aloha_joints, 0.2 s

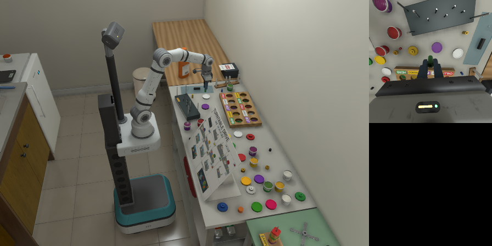R joints -20 22 94 0 63 20, 566 182 227, 1 1 -100, 0 100 1, 14. Torso joints 606. Base. Camera -28 -1481 1462, 19 72 -67, 97 -24 1
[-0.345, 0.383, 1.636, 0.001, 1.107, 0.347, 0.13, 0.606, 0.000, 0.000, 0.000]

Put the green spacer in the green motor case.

[-0.355, 0.239, 1.810, 0.001, 1.084, 0.356, 0.09, 0.606, 0.000, 0.000, 0.000]
